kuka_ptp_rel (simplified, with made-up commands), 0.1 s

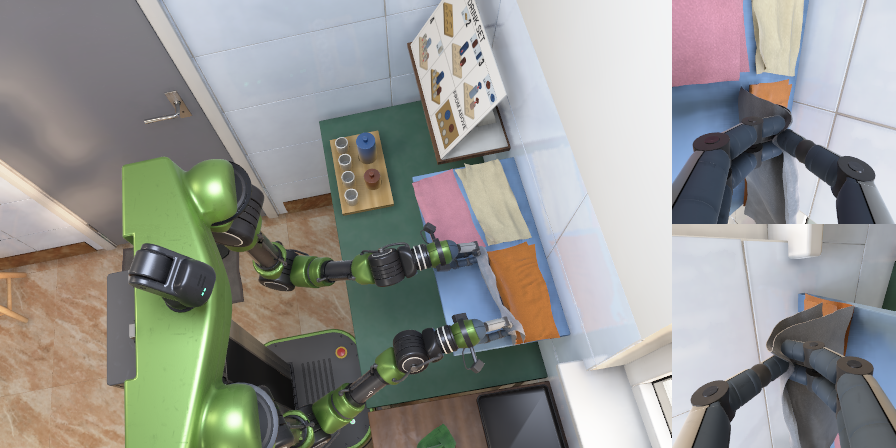R joints -21 -1 124 -37 -25 -149, 628 -71 477, 88 10 -47, -47 -5 -88, 0, tips 0 -4 141, 12 6 144, -12 8 144. L joints -21 -2 128 -42 -39 -147, 606 120 457, 81 6 -59, 58 4 81, 0, tips 0 3 141, 12 -8 145, -12 -7 144. Torso joints 758. Base. Camera 366 -329 1825, -6 40 -91, 98 -16 -13

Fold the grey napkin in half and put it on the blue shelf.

R: PTP_REL {A1 -0.05, A2 -0.21, A3 -0.10, A4 -0.52, A5 0.22, A6 0.54}
L: PTP_REL {A1 -0.06, A2 -0.57, A3 0.02, A4 -0.59, A5 0.31, A6 0.94}
